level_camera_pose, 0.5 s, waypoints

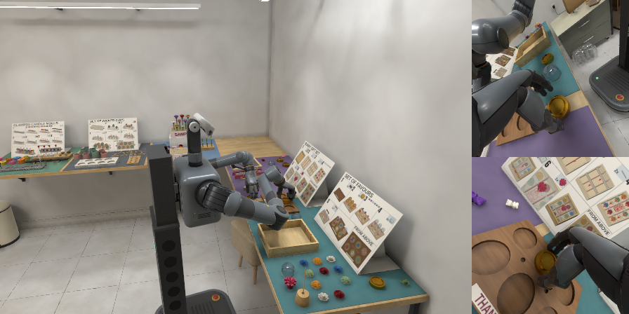R 279 841 1532, 1 100 -2, 87 0 50, 62, tips 17 7 123, 27 86 125, 6 86 125, -13 41 67. L 78 829 1580, 0 100 0, -35 0 94, 68, tips 17 -4 124, 27 -89 124, 6 -89 124, -13 -40 67. Base. Camera 871, 0 35 94, 100 1 0
R570710633501600498587500550062t500500500i500500500m500500500r500500500 L519707645500600500465500594068t500500500i500500500m500500500r500500500 B500500500

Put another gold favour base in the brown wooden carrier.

Ri500501500 L520713645500600500464500593067t500499500i500502500m500501500r500500499
